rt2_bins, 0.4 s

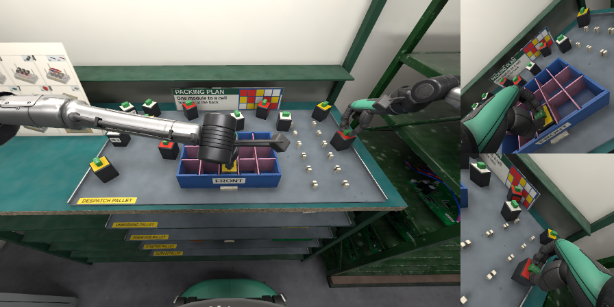R 557 -397 81, -1 -1 -100, 96 27 -1, 12, tips 15 33 125, 24 59 126, 6 59 126, -10 40 66, -22 39 59. L 421 -3 90, 3 0 -100, -100 3 -3, 9, tips 15 -35 124, 23 -59 125, 6 -59 125, -10 -43 56, -22 -42 51. Base. Head -1 43. Camera 125 -1 460, 66 -1 -75, -1 -100 0

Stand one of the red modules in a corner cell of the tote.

0 128 128 134 128 128 128 255 130 144 121 127 122 125 127 119 125 128 128 126 129 129 125 128 128 127 128 128 128 255 127 128 129 128 129 128 128 128 128 128 128 128 128 128 128 128 128 128 128 128
